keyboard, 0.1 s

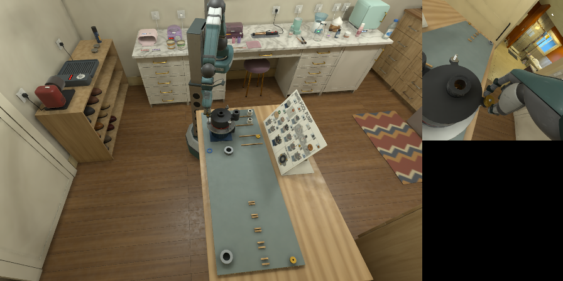R -20 847 880, 0 100 0, -16 0 -99, 1, tips 1 35 124, 29 58 126, 7 44 72. Base. Camera 1921, 0 78 63, 100 0 0

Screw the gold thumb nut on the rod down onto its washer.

> x1 thumb 1 -2 0
